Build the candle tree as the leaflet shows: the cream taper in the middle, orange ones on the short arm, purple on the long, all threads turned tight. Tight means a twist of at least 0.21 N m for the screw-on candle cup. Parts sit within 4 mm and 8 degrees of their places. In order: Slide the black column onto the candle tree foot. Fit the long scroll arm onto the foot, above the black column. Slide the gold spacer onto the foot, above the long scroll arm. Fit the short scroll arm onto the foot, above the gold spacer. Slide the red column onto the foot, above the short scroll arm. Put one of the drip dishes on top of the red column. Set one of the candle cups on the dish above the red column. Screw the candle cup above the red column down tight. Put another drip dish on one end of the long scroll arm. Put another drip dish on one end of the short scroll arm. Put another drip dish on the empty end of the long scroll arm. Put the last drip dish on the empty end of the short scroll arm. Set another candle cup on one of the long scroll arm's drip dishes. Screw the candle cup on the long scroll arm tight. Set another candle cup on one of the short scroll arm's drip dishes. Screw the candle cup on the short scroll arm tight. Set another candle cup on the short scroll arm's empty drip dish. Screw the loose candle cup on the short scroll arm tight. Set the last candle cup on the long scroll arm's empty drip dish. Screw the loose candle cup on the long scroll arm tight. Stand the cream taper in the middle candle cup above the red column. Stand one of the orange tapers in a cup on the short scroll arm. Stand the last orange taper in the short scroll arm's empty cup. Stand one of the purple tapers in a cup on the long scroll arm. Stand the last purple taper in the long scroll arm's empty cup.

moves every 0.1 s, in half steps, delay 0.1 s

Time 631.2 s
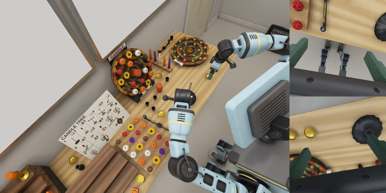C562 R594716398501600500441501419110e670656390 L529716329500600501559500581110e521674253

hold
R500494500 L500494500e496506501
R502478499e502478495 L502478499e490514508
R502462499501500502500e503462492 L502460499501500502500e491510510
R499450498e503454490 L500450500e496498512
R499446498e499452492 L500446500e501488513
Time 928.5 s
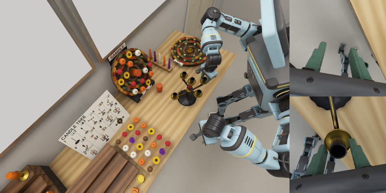C562 R585738398500600500433500574043e591669474 L557714292499600500487500599044e622680255

R500500500500394500500
R500500500500396500500e498516505
R500500500499396498500
R500500500500396500500e499510503
R500500500498394501500
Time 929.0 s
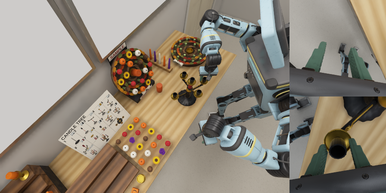C562 R585738398500600500400500494043e590673474 L557714291500600500487500599044e622681255

R500500500500394500500
R500500500500394500500e498510501
R500500500500394500500
R500502500500396500500
R500502500500396500500e498510501
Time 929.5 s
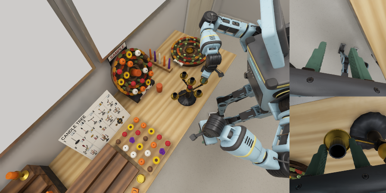C562 R585738398500600500452500412043e590676475 L557714291499600500487500599044e622680255

R499500503500394500500
R501498502500394500500
R500500500500396500500e499510503
R500500500500394500500
R500500500500394500500
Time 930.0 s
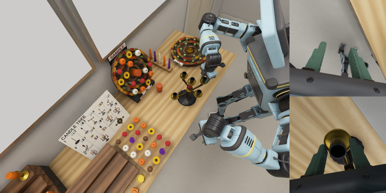C562 R585738398500600500548500412043e589679476 L557714292499600500487500599044e622680255

R500502500500396500500e499506496
R500500500500406500500
R500500500500444500500
hold
R500500500500498500500
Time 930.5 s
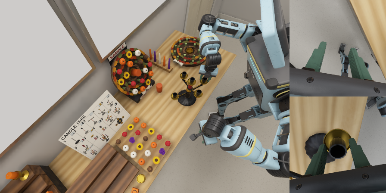C562 R585739398500600500595500469043e589681476 L557714292499600500487500599044e622680255

R500500500500500500460
R500500500500500500460
R500500500500500500460
R500500500500500500470
R500500500500510500500
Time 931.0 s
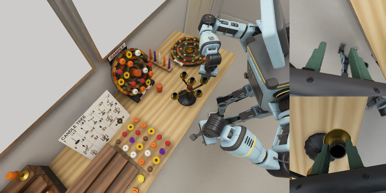C562 R585738398500600500595500469029e589681476 L557714292499600500487500599044e622680255

R500500500500550500500
R500500500500588500500e502486499
R500500500500604500500
R500500500500606500500
R498500501500606500500
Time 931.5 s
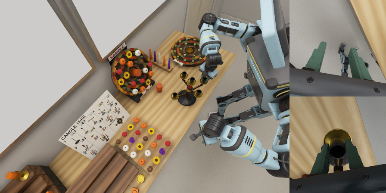C562 R585739398500600500556500417029e589679476 L557714291499600500487500599044e622680255

R498500501502606499500
R498500501502608499500e502484499
R498500501500608500500
R500500500500606500500
R500500500500606500500
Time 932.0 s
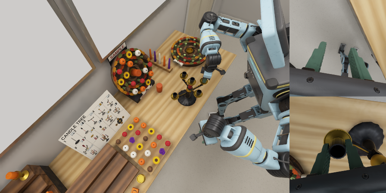C562 R585739398500600500459500409029e590677475 L557714291499600500487500599044e622680255

R500500500500606500500e503482497
R500500500500608500500
R500500500502608499500
R500500500502606499500
R500500500502606499500
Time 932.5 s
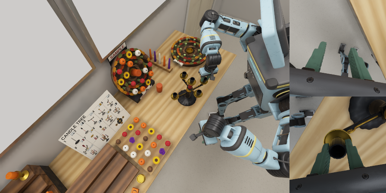C562 R585739398500600500401500487029e590673475 L557714292499600500487500599044e622680255

R500500500502608499500e504482499
R500500500500606500500
R500500500500606500500
R500500500500606500500e504480494
R500500500500606500500
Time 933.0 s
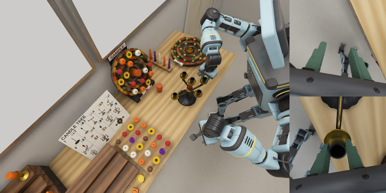C562 R585739398500600500436500577029e591670474 L557714292499600500487500599044e622680255

R500500500500608500500
R500500500500608500500
R500500500500606500500e504482494
R500500500499606498500
R500500500499606498500e507478495
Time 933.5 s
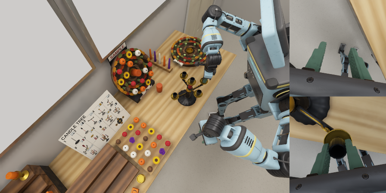C562 R585739398500600500532500595029e592665473 L557714292499600500487500599044e622680255

R500498500500606500500
R500498500500606500500
R500498500500596500500
R500498500500558500500
R500498500500520500500
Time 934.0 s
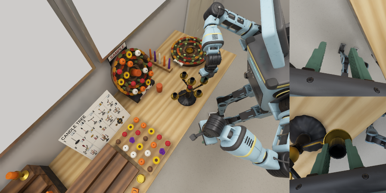C562 R585739398500600500595500531029e593660472 L557714292499600500487500599044e622680255

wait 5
R499496498
hold
hold
R500496500500500500514
hold
hold
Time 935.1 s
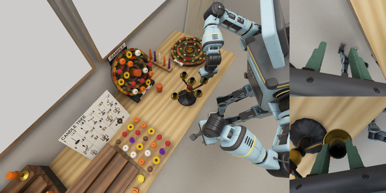C562 R585738398500600500596500527037e594659471 L557714292499600500487500599044e622680255

hold
R500502500500490500500
R500502500500450500500
R500500500500412500500e496514506
R500500500500396500500
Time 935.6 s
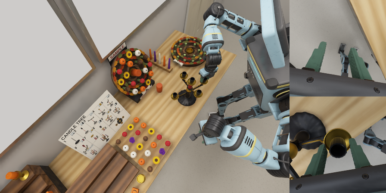C562 R585738398500600500586500551043e593660472 L557714291499600500487500599044e622680255

R500500500500394500500
R500502500500394500500e494518502
R500502500500392500500
R500500500500392500500
R501500502500394500500
